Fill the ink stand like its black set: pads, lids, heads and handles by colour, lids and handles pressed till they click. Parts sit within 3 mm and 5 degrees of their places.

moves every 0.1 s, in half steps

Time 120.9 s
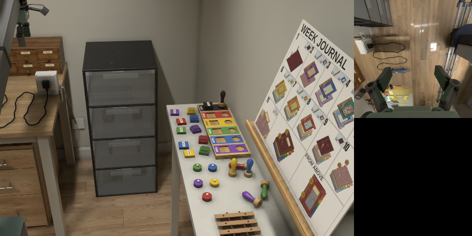C532 R357652620500600500514500401096e359604597

hold
B504500497
B515500489
B529500477
B543500466
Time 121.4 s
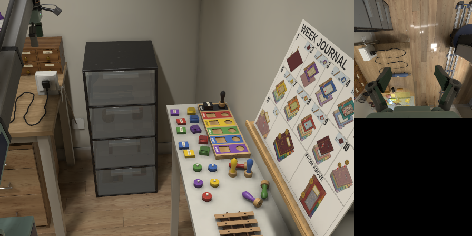C532 R374652622500600500510500400096e371604598

B554502458
B561504453
B563505451
B561507452
B554509457
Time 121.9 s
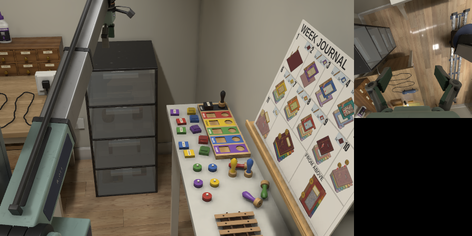C532 R444652623500600500493500400096e435604600

B544509464
B531507474
B517504486
hold
hold
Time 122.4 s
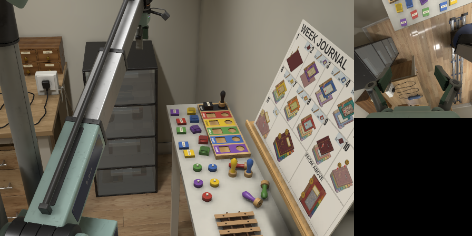C532 R470652622499600500486500401096e466604599

hold
hold
hold
hold
R510516496
R520536492500500500460
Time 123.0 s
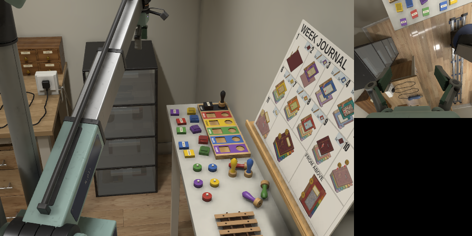C532 R469652622500600500486500401096e465604599

R540562484500498500460
R558580477500494500460
R574596469500488500460
R584602465500484500476
R588608463500478500500
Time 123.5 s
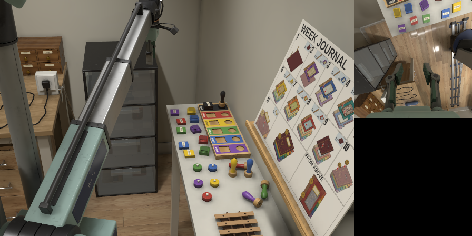C532 R480667617500600500491500400049e475618594

R590608461500476500500
R592608461500474500500
R592608461500472500500
R592608461500472500500
R592606459500470500500
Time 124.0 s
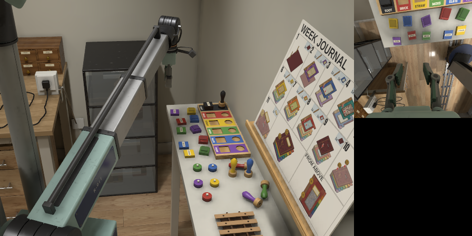C532 R498688610500600500509500400049e491637587

R590608459500472500500
R592606457500472498500
R590608459500474498500
R590606459500476498500
R582600461500478500500
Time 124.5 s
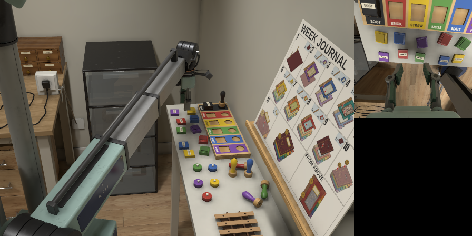C532 R515709602500600500527500404049e506656579

R572592465500482500500
R552574473
R534556484500492500500
R518538492
R510524496
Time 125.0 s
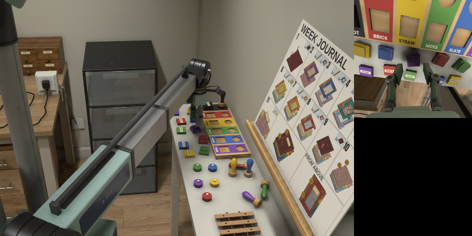C532 R525723597500600500535500406049e515668575

R504514498
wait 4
R500500500
hold
R498500500
hold
hold
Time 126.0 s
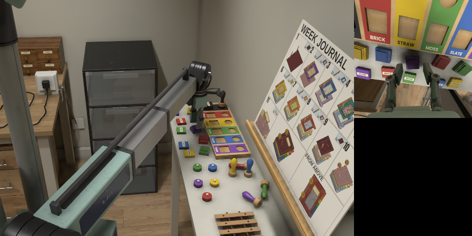C532 R526725597500600500535500406049e515670575

R498514500
R498528500
R498536500
R500534502
R500522500
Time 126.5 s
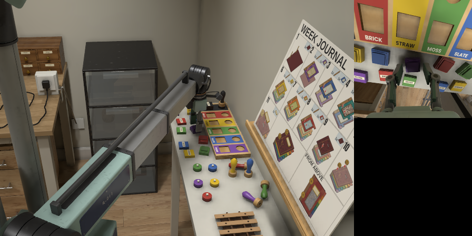C532 R525730597500600500535500406049e515674575

R500514500500500500479
R500506500
hold
R500502500
hold
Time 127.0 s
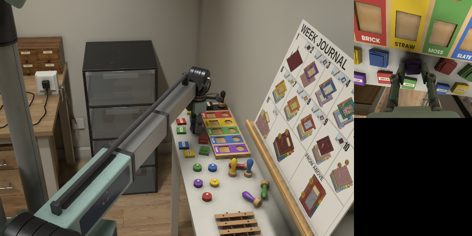C532 R525731597500600500535500406037e515675575

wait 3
R504484496
R510466488
R524452468500502500500
R539452444500506500500
R559462417500514500500
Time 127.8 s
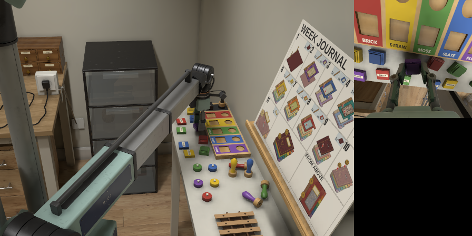C532 R529725592500600500534500406037e517670571

R573472397500520500500
R583482383500524500500
R585488379500524500500
R581492383500524500500
R573496393500520500500
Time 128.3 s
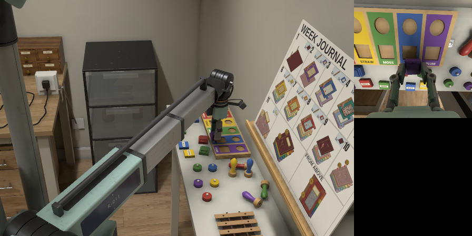C532 R545722570499600500519500402037e530667551

R557502415498514500500
R539508440498510500500
R522512466
R512514484
hold
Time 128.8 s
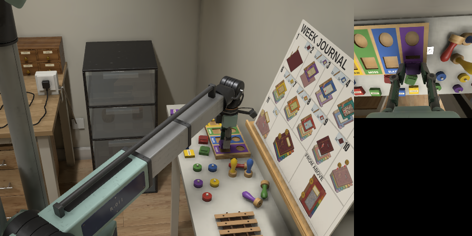C532 R551723560499600500514500401037e537668540

hold
hold
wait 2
R500506500
R500512500
R500518500
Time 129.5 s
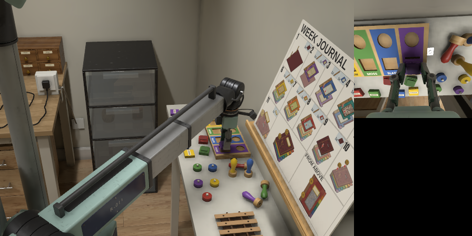C532 R551725560499600500513500401037e537669540

R500520500
R500520500
R500516500
R500512500
hold
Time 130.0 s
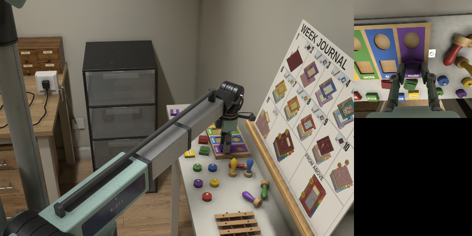C532 R551728560499600500513500401037e537672540

hold
R500502500500500500511
R500500500
hold
hold
R500498500
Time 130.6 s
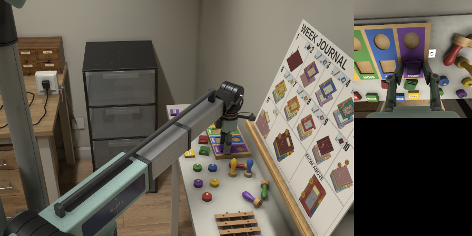C532 R551728560499600500513500401048e537672540

hold
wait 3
R490488500500504500500
R478478500500510500500
R462470498500520500500
R450470499500530500500
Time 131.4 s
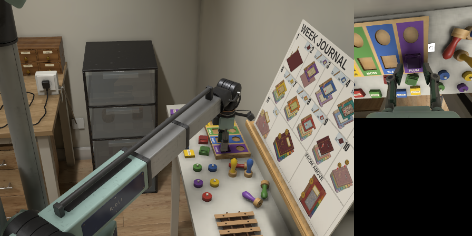C532 R549725560499600500509500400048e535670540

R440476499500538500500
R432484501500540500500
R430494503500538500500
R436502503500534498500
R450510503500526500500
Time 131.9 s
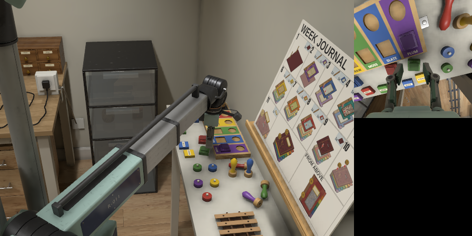C532 R535722560500600500482500402048e523667539

R466516502500518500500
R482516500
R492516500
hold
hold
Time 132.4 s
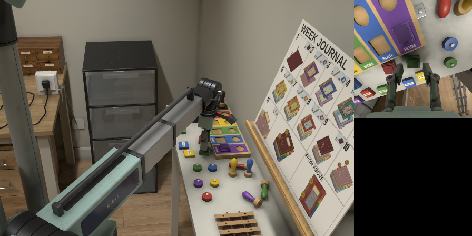C532 R532725560500600500477500403048e519670539

hold
hold
R500516500500498500500
R502530500500496500500
R502536500
R502532498
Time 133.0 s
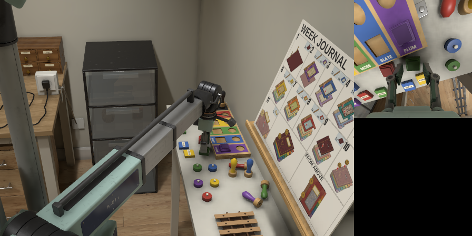C532 R532729560500600500478500402048e519673539

R500522498
R500512500500498500480
R500506500
R500504500
hold
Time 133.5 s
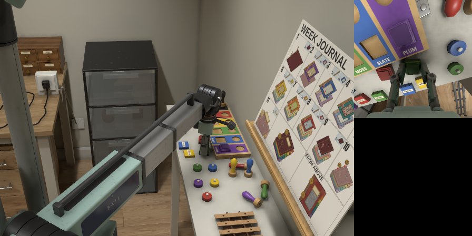C532 R532731560500600500479500402037e519675539

hold
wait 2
R502484506500498500500
R506466516500494500500
R518450542500486500500
R533446568500476500500
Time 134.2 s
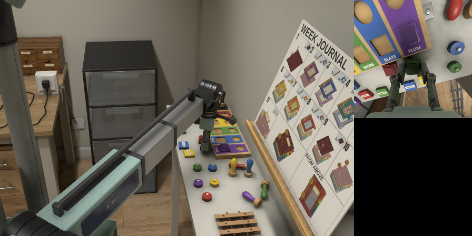C532 R534726563500600500483500401037e520672541

R547454597500466500500
R557466615500460500500
R557480621500460500500
R555492613500464500500
R543502590500474500500
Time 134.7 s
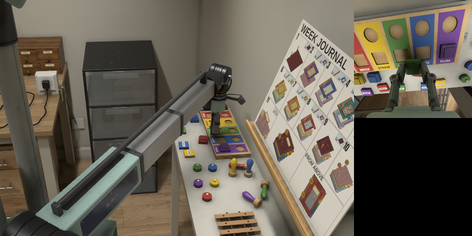C532 R544721585500600499508499400037e530666562

R531510562502482500500
R518514534
R508516516
hold
hold
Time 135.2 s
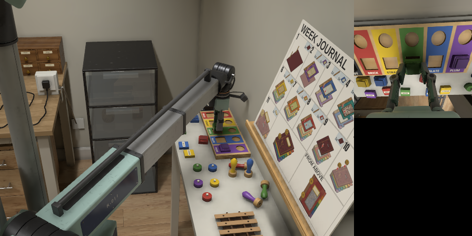C532 R547723591500600500513500401037e534668569

hold
hold
R500506500
R500512500
R500518500
R502518502
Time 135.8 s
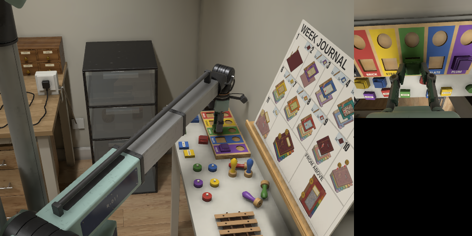C532 R547725591500600500513500401037e534669569

R500518502
R500516500
R500512500
hold
hold
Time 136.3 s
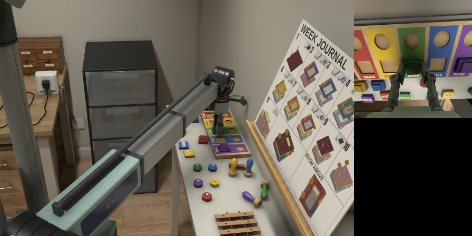C532 R547728591500600500513500401037e534672570

R500502500500500500511
R500500500
hold
hold
R500498500
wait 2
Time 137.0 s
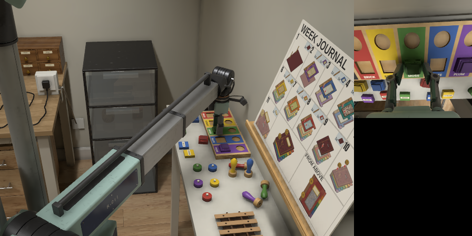C532 R547728591500600500513500401048e534672570

hold
hold
R492484496
R482470490500504500500
R460462476500508500500
R440464461500512500505
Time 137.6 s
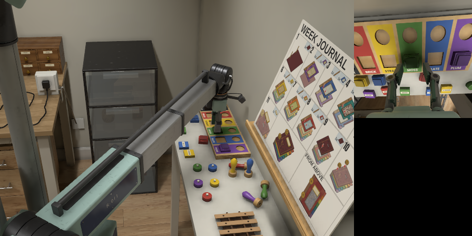C532 R544723589500600500511500401048e532669568

R429480445500512500500
R431496437500512500500
R445510447500510500500
R464518462
R480518480
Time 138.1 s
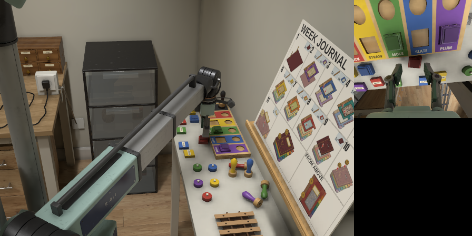C532 R533723579500600500504500400053e521668558

R492518490
hold
hold
hold
hold
R500516500
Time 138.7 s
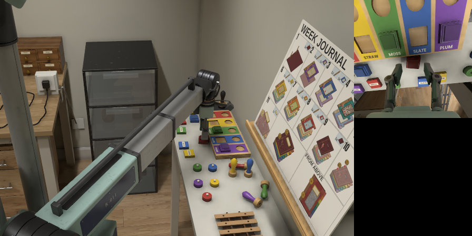C532 R532725579500600500504500400053e520670557

R500528500500498500500
R500536500
R502532500
R502522500
R500514500500500500475
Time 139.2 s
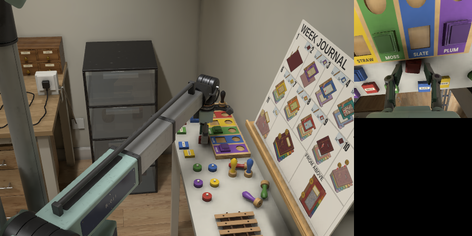C532 R532730578500600500505500400053e520674557

hold
R500504500
hold
hold
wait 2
R502482504
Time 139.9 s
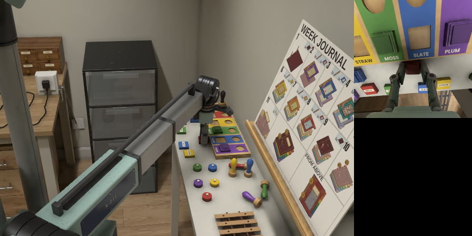C532 R532731578500600500505500400037e520675557

R504460512
R508438534
R517428562
R525436596
R533450622
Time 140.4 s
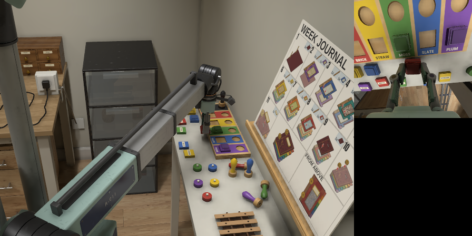C532 R534722584500600500505500400037e522666564

R536470638500496500500
R536486646500492500500
R532504640500488500500
R527518628500486500500
R521526598
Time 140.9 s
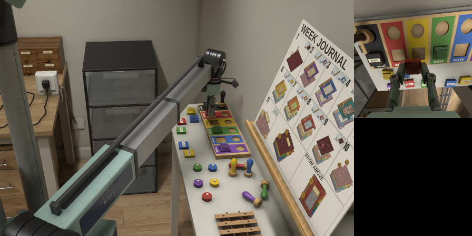C532 R540718610500600500509500400037e530663591

R515530568500492500500
R508528538
R504522518
R502514506
R500506502502500500500
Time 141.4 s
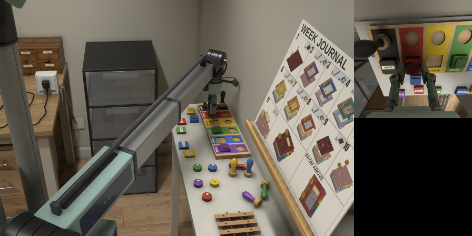C532 R543723621500600499513499401037e532668600

hold
hold
hold
R500506500
R502512500
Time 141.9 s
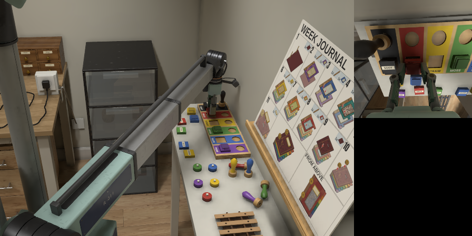C532 R543724622499600500513500401037e532668599

R502518500
R502518500
R500518500
R500516500
R500512500
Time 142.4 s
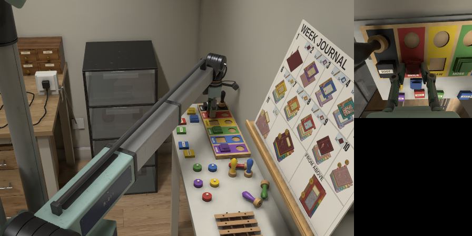C532 R543727622499600500513500401037e532671599

hold
hold
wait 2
R500502500500500500511
R500500500
hold
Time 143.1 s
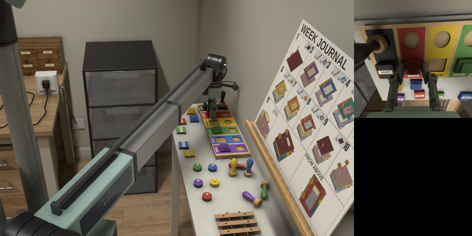C532 R543728622500600500513500401048e532672599

hold
hold
hold
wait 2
R496482500
R490464498500502500500
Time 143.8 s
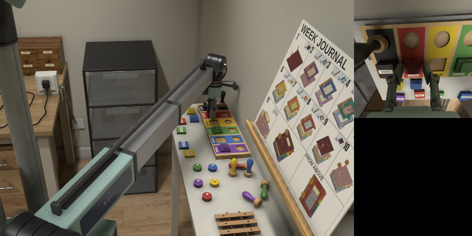C532 R543727622500600500513500401048e532671599

R470452498500508500500
R448454499500512500497
R426468515498518500500
R412486535498520500500
R415502555500518500500
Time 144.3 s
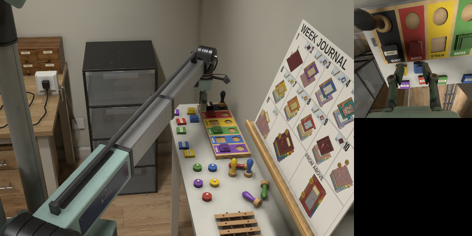C532 R533720623500600500505500400045e523665600

R423514565500514500500
R445522555
R464526540
R482526520
R494520508
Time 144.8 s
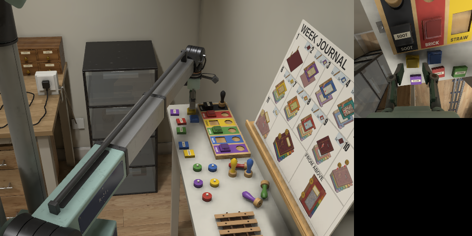C532 R522724633500600500499500400045e513668609

R498512502
hold
hold
hold
R500516500
R500528500500502500500
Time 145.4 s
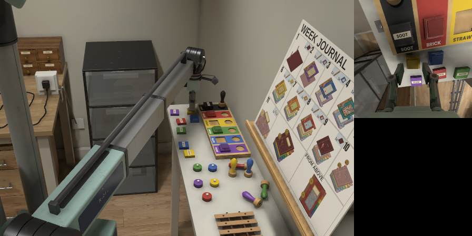C532 R522726633500600500499500400045e513670610

R500536500
R500534500
R500524500
R500514500500500500483
R500506500
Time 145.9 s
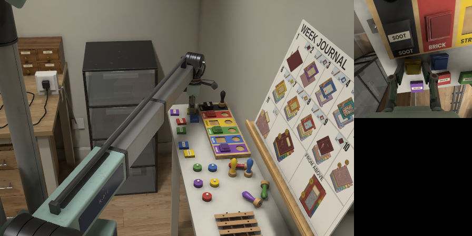C532 R522731633500600500498500400043e513675610

hold
R500502500
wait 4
R502486496
R508468492500498500500
R522448476500496500500
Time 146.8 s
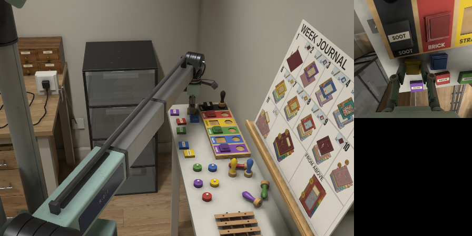C532 R522730633500600500499500400037e513674609

R540436458500492500500
R559438437500488500500
R571446421500486500500
R577466411500484500500
R579488405500484500500
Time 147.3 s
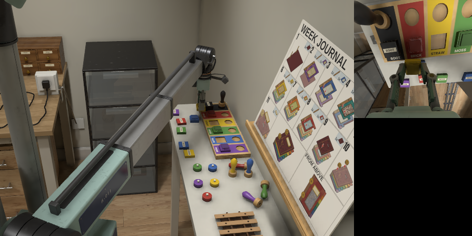C532 R533719621500600500506500400037e523664598

R573506411500486500500
R563516423500490500500
R543522446500492500500
R528524466
R514522482
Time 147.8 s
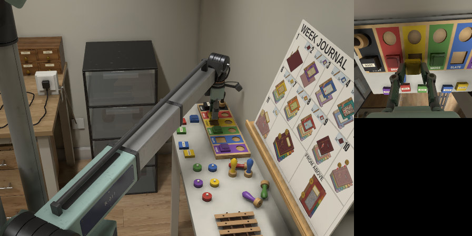C532 R544721607499600500513500401037e533666585

R506518492
hold
hold
hold
hold
R502506500
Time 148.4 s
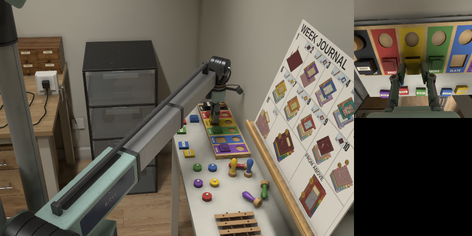C532 R545724606499600500514500401037e533668584

R502512500
R502518500
R502518500
R500518500
R500516500
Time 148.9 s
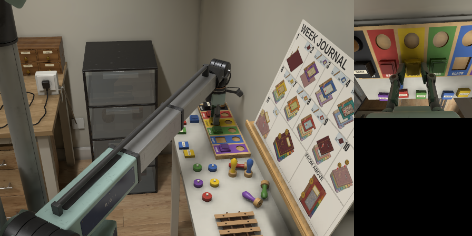C532 R545727606499600500514500401037e534671584

R500512500
hold
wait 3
R500502500500500500511
R500500500
hold
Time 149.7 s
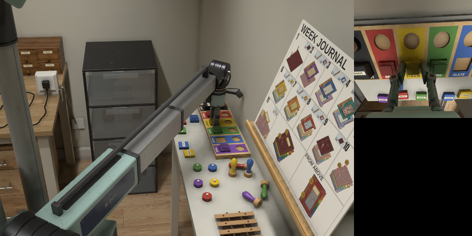C532 R545728606500600500514500401043e533672584

hold
hold
hold
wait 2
R498484502
R492468504500502500500
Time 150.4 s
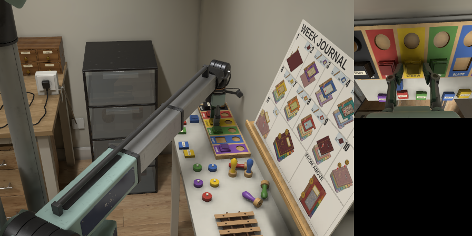C532 R545727606500600500514500401048e533672584

R474456514500504500500
R454456523500506500500
R430470537500510500500
R415486547500512500500
R413502551
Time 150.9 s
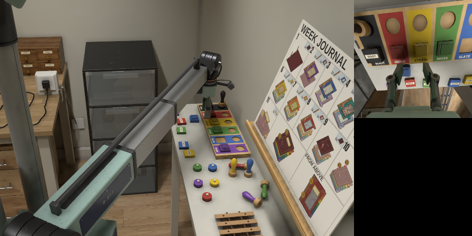C532 R534721612500600500508500400048e525665589

R421514545500508500500
R442520533
R462522520
R480520510
R492518504500500500500
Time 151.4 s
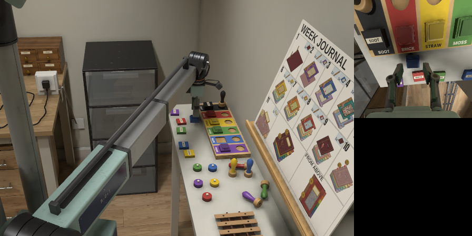C532 R525724617500600500505500400048e515668594

hold
hold
hold
hold
R500514500500498500500
R500528500
